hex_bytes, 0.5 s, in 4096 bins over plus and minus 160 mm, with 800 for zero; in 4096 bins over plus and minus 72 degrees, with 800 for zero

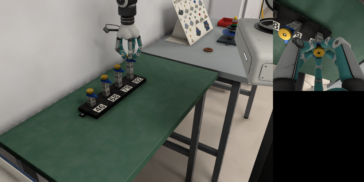R -44 459 1053, 0 100 0, 87 0 48, 34, tips 0 -22 146, 22 -8 146, 17 21 146, -15 21 146, -21 -8 146. Base. Camera 599, -1 53 85, 100 2 0

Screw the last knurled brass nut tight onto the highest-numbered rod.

7E080580A7F68061BCC9A8007DD80B8008008007EA7EF80C8067F78107E980480F800800800
